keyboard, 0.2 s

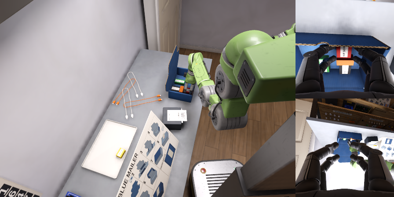R 558 779 890, -74 67 6, -8 0 -100, 28, tips 18 -22 146, 18 22 146, -18 22 146, -18 -22 146. L 189 988 830, -8 100 0, -30 -2 -95, 44, tips 18 29 147, 18 -31 147, -18 -30 146, -18 30 146. Base. Camera 1036, -7 79 61, 100 9 0

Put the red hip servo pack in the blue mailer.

L> a5 r41 s13 k2 e5 z6 thumb 0 2 0 index 0 -2 0 middle 0 -2 0 ring 0 2 0
